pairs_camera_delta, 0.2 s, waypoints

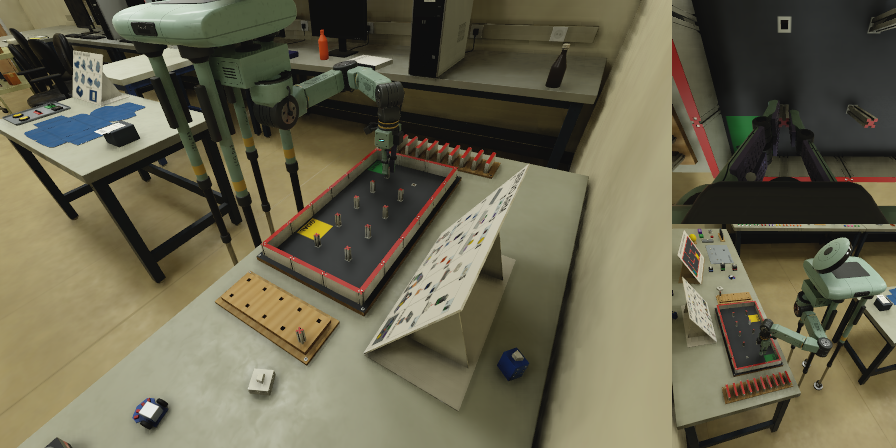R 175 -192 1107, 7 77 64, -57 56 -60, 11. Base. Camera 1382, -7 -77 -64

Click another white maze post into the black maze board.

position x=+0 y=-1 z=-1 grip=+14 | base forward=+0 left=+0 turn_left=+0.0
